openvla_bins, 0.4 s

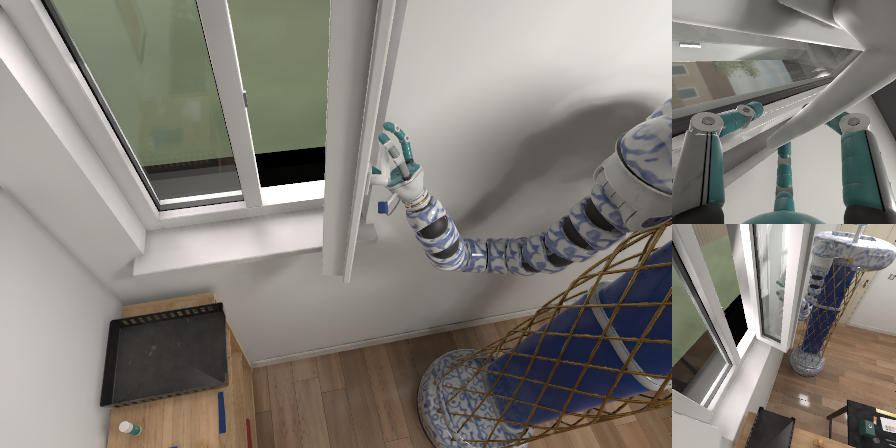R 90 -179 813, -54 -74 -39, 81 -33 -49, 51, tips 0 -35 147, 28 16 146, -28 17 146. Camera 2325, 4 -56 -83

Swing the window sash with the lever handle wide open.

130 128 128 128 128 128 121 128 127 128 129 129 128 127 129 128
